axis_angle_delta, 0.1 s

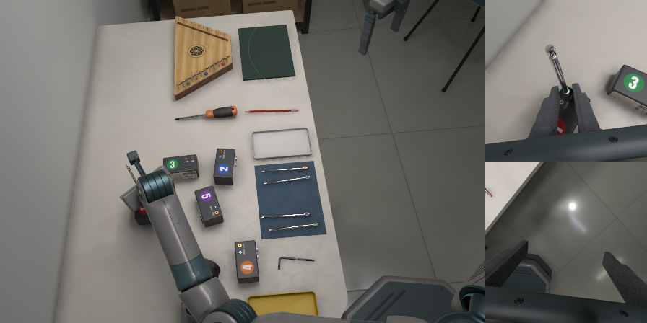R 721 -334 213, 0 0 -100, 0 -100 0, 128. L 854 458 70, 58 3 -82, 5 -100 0, 22. Camera 228 550 1126, 41 -30 -86, -64 -77 -4

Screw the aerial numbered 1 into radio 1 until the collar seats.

right position: 0.0 0.0 0.0; rotation: 0.47 -0.85 0.25 0.1
left position: 0.1 -0.1 0.3; rotation: -0.02 0.03 1.00 19.5
